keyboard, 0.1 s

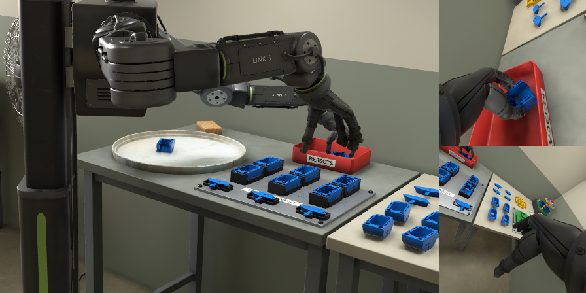R 210 302 1107, 0 100 0, 87 0 50, 81, tips 13 -10 103, 18 89 104, 3 90 105, -11 90 102, -24 88 86. L 382 518 1785, 0 100 0, -100 0 8, 42, tips 13 -11 105, 20 -65 105, 5 -65 105, -9 -36 47, -18 -35 43. Base. Camera 553, 1 27 96, 100 -4 0

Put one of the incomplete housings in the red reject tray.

L> z2 thumb 0 3 0 index 0 -2 0 middle 0 -2 0
